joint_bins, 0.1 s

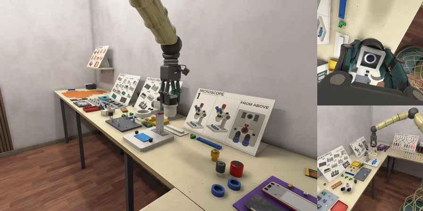R joints 136 30 26 85 -44 -64 -67, 843 -324 235, 2 0 -100, -100 2 -2, 56. Torso joints 552. Base. Camera 299 -826 393, 66 70 -25, 73 -68 2

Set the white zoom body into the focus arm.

133 124 129 136 130 130 135 100 128 128 128 128
